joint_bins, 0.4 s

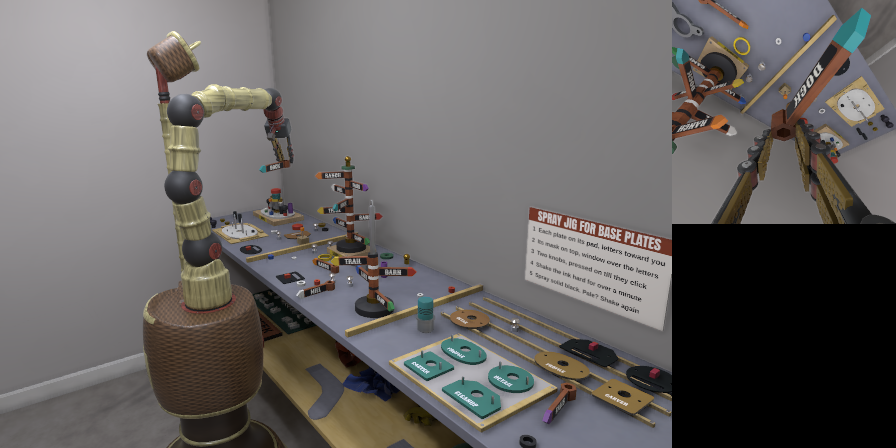R joints -42 -11 12 93 11 59 -22, 408 397 434, 23 43 -87, -87 49 1, 30. Torso joints 92. Base. Camera 23 -1661 761, 26 92 -28, 96 -29 -5

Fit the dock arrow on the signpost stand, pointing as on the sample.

133 129 127 125 136 135 111 41 128 128 128 128
